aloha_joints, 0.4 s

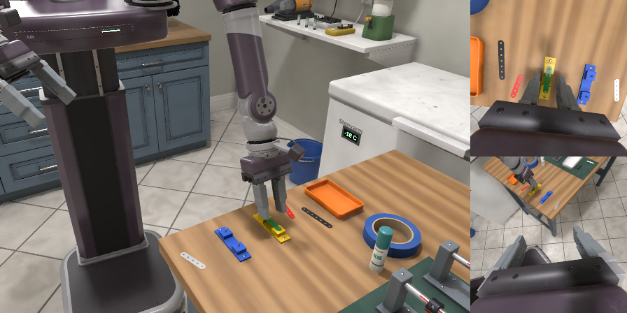R joints 4 -7 68 108 108 38 15, 368 -78 284, 38 57 -73, 84 -55 1, 94. L joints 14 62 43 56 75 3 99, 532 299 52, 33 4 -94, 13 -99 0, 34. Torso joints 860. Camera 1091 -52 565, -78 37 -51, 42 91 2
[0.249, 1.079, 0.742, 0.973, 1.305, 0.045, 1.725, 0.36, 0.070, -0.126, 1.193, 1.882, 1.889, 0.671, 0.254, 1.00, 0.860]

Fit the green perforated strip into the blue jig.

[0.249, 1.156, 0.715, 0.925, 1.310, 0.042, 1.729, 0.28, 0.070, -0.125, 1.193, 1.882, 1.889, 0.671, 0.254, 1.00, 0.860]
